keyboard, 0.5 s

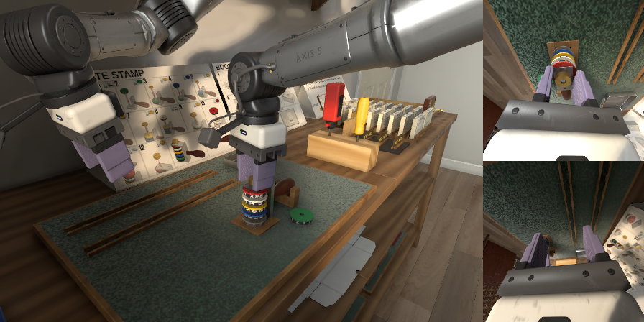R -198 169 413, 19 96 21, -74 0 67, 62. L 27 224 480, 0 100 0, -55 0 84, 34. Base. Camera 1157, 0 37 93, 100 -1 0

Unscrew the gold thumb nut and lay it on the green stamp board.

L> a1 f1 e36 x16
